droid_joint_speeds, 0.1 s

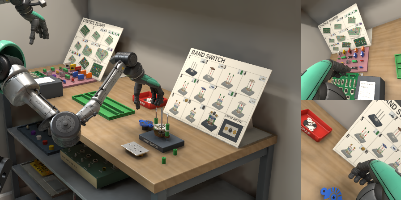R joints -13 51 57 110 50 -89 13, 364 -608 947, 0 0 -100, 85 -53 0, 62, tips 15 8 124, 21 85 125, 4 85 125, -13 86 122, -28 88 109. L joints 121 13 -81 90 -105 95 -105, 507 -66 1127, 0 0 -100, -100 0 0, 96, tips 15 12 123, 21 -106 124, 4 -106 125, -13 -107 122, -28 -104 102. Torso joints 211. Base. Camera -1091 -1107 1525, 89 30 -34, 32 -95 1

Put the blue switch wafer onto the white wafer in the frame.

[-0.05, -0.16, -0.09, 0.00, -0.10, 0.17, -0.05, 0.35, 0.000, 0.000, 0.000, 0.000, 0.000, 0.000, 0.000, 0.000, 0.000, 0.000, 0.000, 0.000, 0.000, 0.000, 0.000, 0.00, 0.01, 0.00, 0.00, 0.00, 0.00, 0.00, 0.00, 0.000, 0.000, 0.000, 0.000, 0.000, 0.000, 0.000, 0.000, 0.000, 0.000, 0.000, 0.000, 0.000, 0.000, 0.000, 0.000, 0.000, 0.000, 0.00]
